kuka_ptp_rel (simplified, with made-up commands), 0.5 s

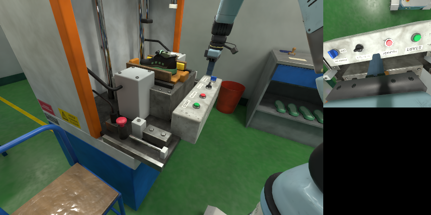R joints 22 33 -31 105 24 47 -76, 602 -450 908, 3 0 -100, -17 99 -1, 0. Camera 346 310 1173, 50 -67 -55, -78 -62 5

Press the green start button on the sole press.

PTP_REL {A1 -7.42, A2 -3.47, A3 1.42, A4 14.36, A5 1.43, A6 -10.85, A7 3.62}
